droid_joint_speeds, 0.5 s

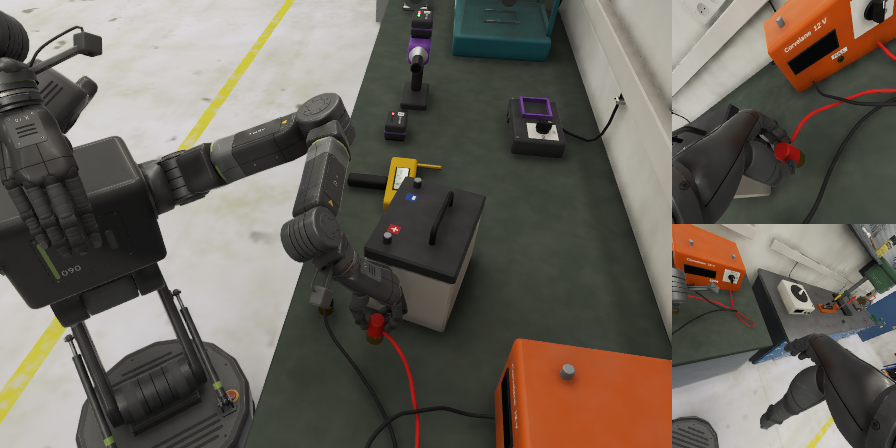R joints 150 7 -72 73 -81 113 -110, 368 27 1303, 0 0 -100, 100 0 0, 96, tips 15 -12 123, 21 106 124, 4 106 125, -13 107 122, -28 104 102. L joints -41 125 57 101 75 -91 97, 531 386 999, 2 -1 -100, -54 -84 0, 23, tips 16 -28 124, 21 -67 126, 4 -66 126, -12 -59 122, -27 -61 109. Torso joints 200. Camera 960 50 1731, -63 38 -68, 53 85 -1

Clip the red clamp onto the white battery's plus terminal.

[0.00, 0.00, 0.00, 0.00, 0.00, 0.00, 0.00, 0.00, 0.000, 0.000, 0.000, 0.000, 0.000, 0.000, 0.000, 0.000, 0.000, 0.000, 0.000, 0.000, 0.000, 0.000, 0.000, 0.47, -0.26, 0.11, 0.01, 0.19, -0.15, -0.71, 0.92, 0.000, 0.000, 0.000, 0.000, 0.000, 0.000, -0.001, 0.002, -0.001, 0.000, 0.002, 0.000, 0.000, 0.003, 0.000, 0.000]
